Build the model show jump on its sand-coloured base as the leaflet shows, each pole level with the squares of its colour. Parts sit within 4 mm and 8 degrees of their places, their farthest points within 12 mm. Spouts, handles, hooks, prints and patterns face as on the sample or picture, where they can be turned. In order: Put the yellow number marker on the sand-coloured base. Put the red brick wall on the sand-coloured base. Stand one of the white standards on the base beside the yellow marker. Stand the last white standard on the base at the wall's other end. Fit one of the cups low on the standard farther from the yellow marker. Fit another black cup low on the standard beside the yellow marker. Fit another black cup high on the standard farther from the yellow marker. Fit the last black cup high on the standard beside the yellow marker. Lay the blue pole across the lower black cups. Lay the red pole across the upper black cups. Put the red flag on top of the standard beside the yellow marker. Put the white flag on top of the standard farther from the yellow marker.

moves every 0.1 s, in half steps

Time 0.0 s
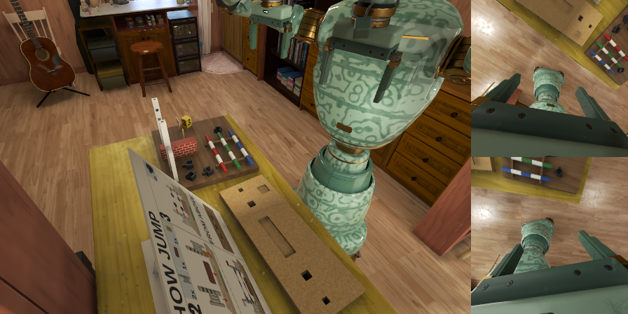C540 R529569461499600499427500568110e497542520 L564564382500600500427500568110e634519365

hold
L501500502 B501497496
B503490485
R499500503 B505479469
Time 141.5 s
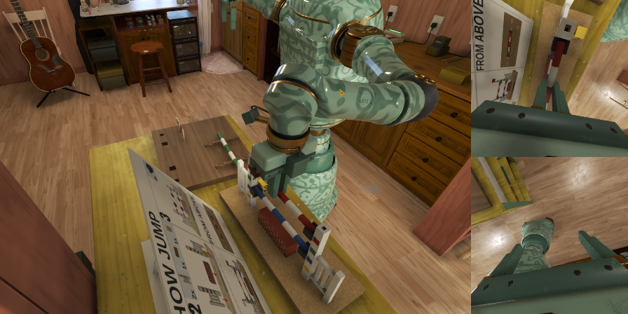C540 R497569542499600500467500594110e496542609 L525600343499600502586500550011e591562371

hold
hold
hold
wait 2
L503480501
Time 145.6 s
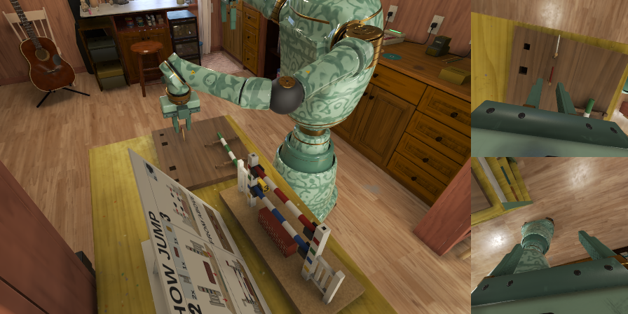C540 R497569542499600500467500594110e496542609 L460623432491598519592501538027e535576402

L499528507
L500514504
hold
hold
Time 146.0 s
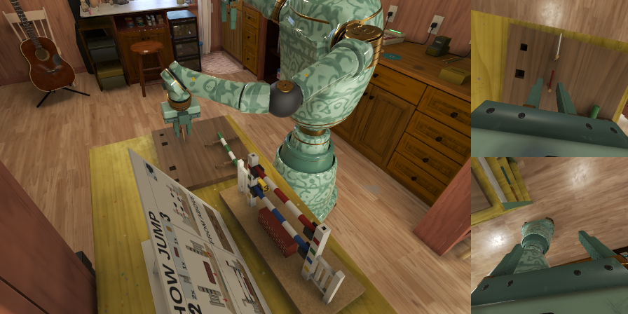C540 R497569542499600500467500594110e496542609 L460628434491598519592501538027e534578402

L500498500500500500473
hold
hold
hold
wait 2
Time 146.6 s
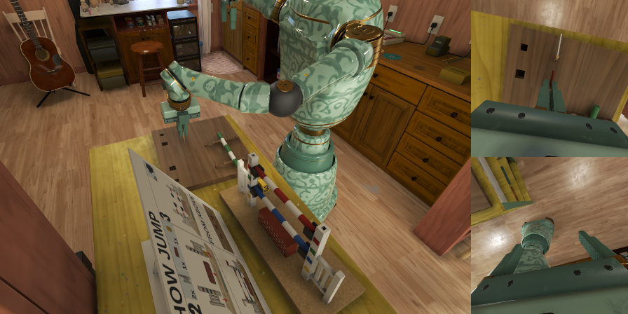C540 R497569542499600500467500594110e496542609 L459628434491598519592501538004e534578403

L502486499
L502472499
L502464499
L507466495
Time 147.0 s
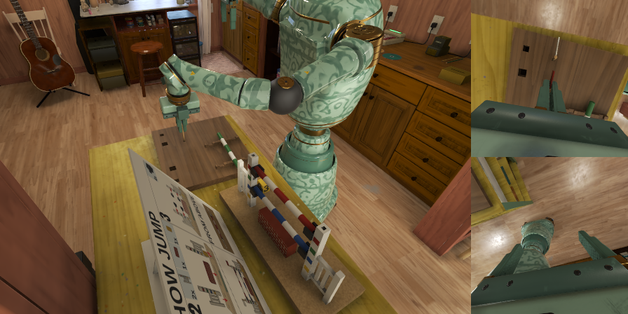C540 R497569542499600500467500594110e496542609 L460623433491598519592501538004e534576402

L519472477
L532478458
L547474437502498499500
L558464426502496499500
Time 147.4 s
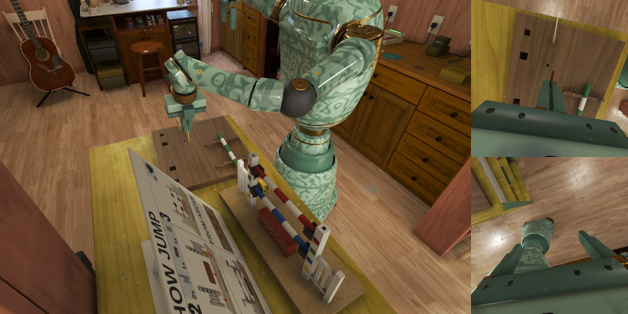C540 R496569542499600500467500594110e496542609 L467618423490598519592502540004e540574395

L563450422502496499500
L562440424504496498500
L558434426504496498500
L558430426504496498500
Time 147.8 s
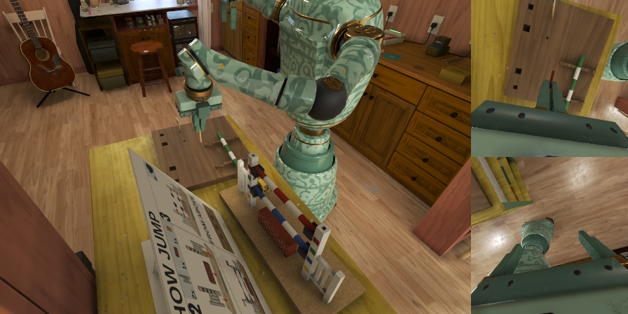C540 R497569542499600500467500594110e496542609 L479605407489597521591501542004e553568383

L558428426502496499500
L557428429502494499500
L555428429504494498500
L556428427504496498500
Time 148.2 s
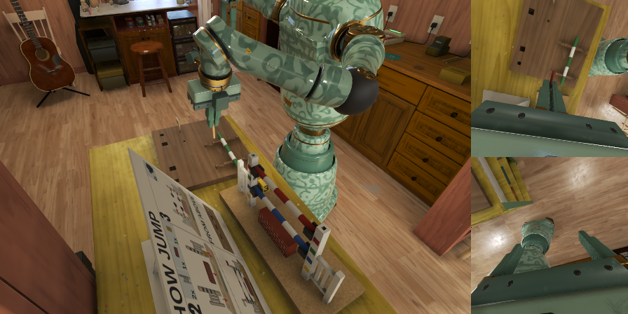C540 R497569542499600500467500594110e496542609 L491590392489597523589500546004e565561377

L558432426502496499500
L558434426502496499500
L561440423502496499500
L560450421502496499500
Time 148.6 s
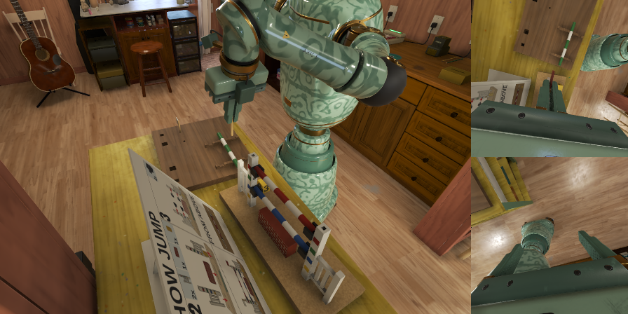C540 R497569542499600500467500594110e496542609 L503577376488596524587499548004e574554374

L559468423502496499500
L553484430
L538504452
L520518474500500500500
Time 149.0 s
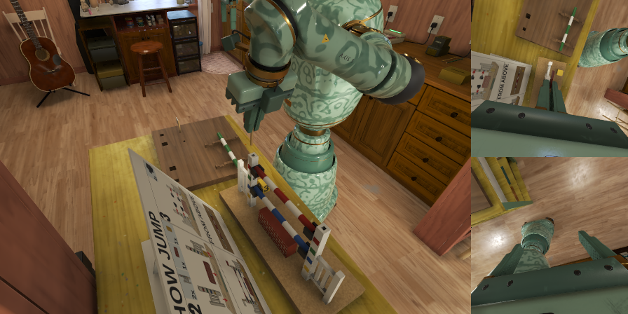C540 R497569542499600500467500594110e496542609 L513575363488596525587498550004e581552373

L509516490
L503506497
hold
hold
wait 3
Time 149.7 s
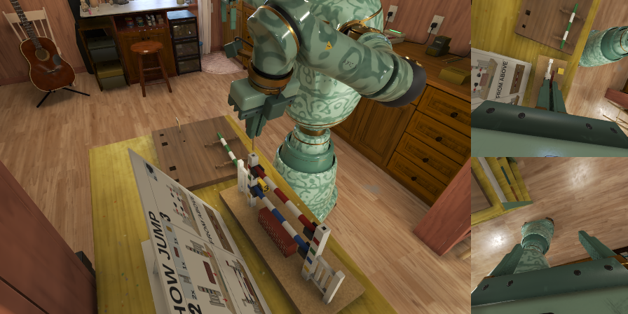C540 R497569542499600500467500594110e496542609 L513577362488596525587498550004e582554372

L500514506497498499500
L499524509
L500520506499498498500
hold
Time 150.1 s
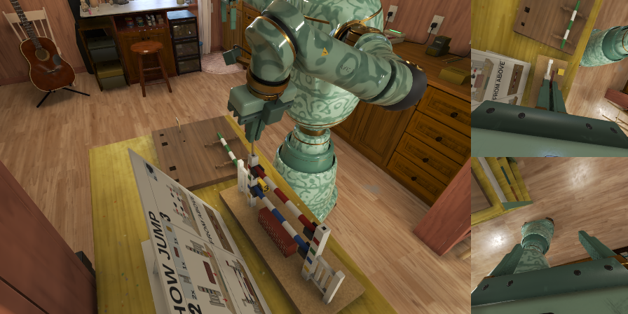C540 R497569542499600500467500594110e496542609 L513581364489597523586498551004e583555372

hold
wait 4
L502500499
L504500498
L504502498
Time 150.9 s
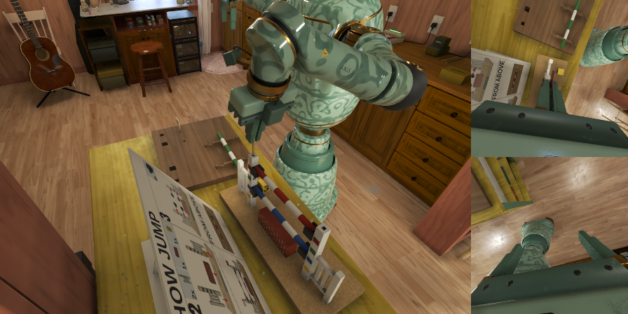C540 R497569542499600500467500594110e496542609 L513581363489597524586498551004e583556372

L502506499
L502510499
L503512501499500503500
L503512501
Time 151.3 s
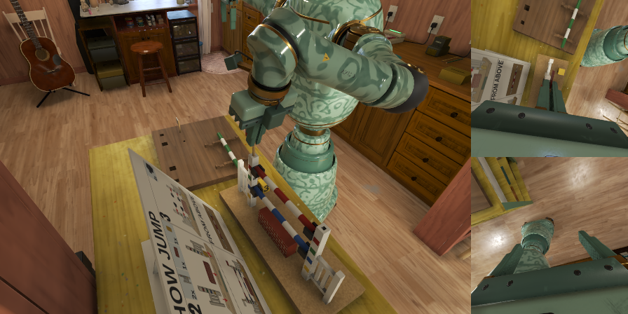C540 R497569542499600500467500594110e496542609 L513583363488597523586499551004e584557372

L503510501
L501510502
L501510502
L503510501
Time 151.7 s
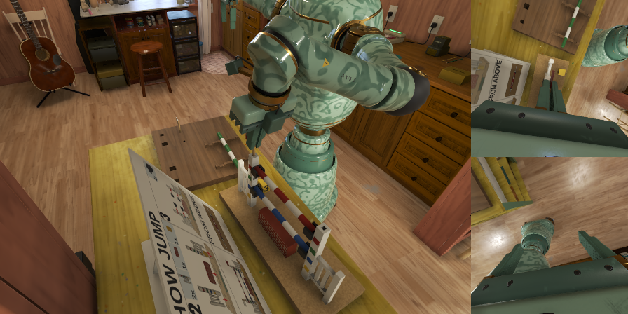C540 R497569542499600500467500594110e496542609 L513585363487596523586499551004e585558372

L503510503498500501500
L503512501
L499500498502500499500
hold
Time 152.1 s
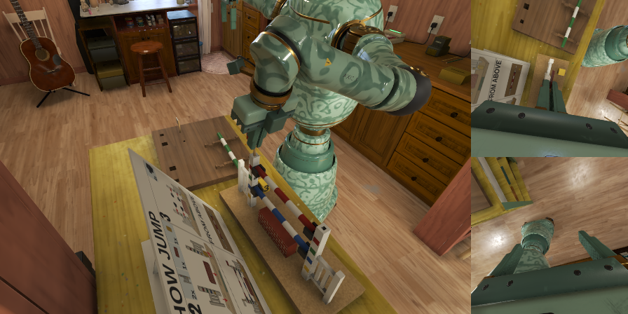C540 R497569542499600500467500594110e496542609 L514585364487596523586499551004e586558371

hold
hold
hold
hold
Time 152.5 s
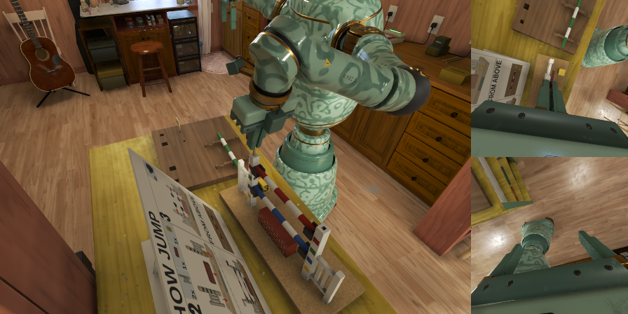C540 R497569542499600500467500594110e496542609 L514585364487596523586499551004e585558371

L500500500498500501516
hold
hold
hold
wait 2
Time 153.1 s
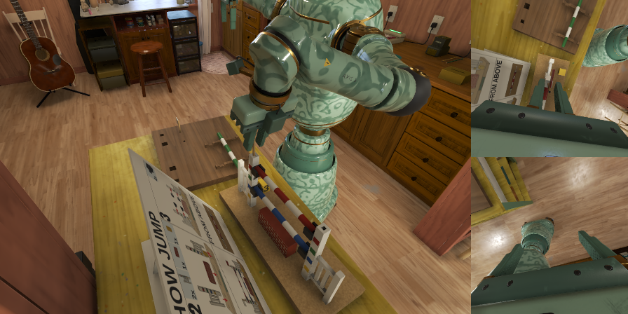C540 R497569542499600500467500594110e496542609 L514585363487597523586500551020e586558371

L503480497
L505460491
L504450494
L499452503
